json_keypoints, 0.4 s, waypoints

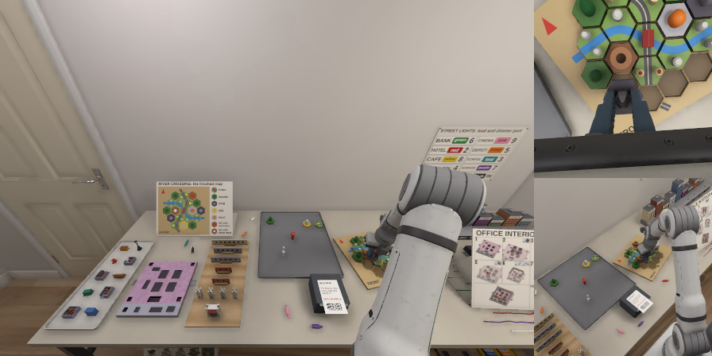R 529 -315 94, 19 -6 -98, -29 -96 0, 18. Base. Camera 14 150 770, 87 0 -50, 0 -100 0
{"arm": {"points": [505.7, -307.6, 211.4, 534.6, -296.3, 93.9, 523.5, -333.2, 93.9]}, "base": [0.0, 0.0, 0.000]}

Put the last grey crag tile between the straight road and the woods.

{"arm": {"points": [507.1, -306.8, 185.3, 533.1, -304.5, 67.8, 527.3, -323.7, 67.8]}}
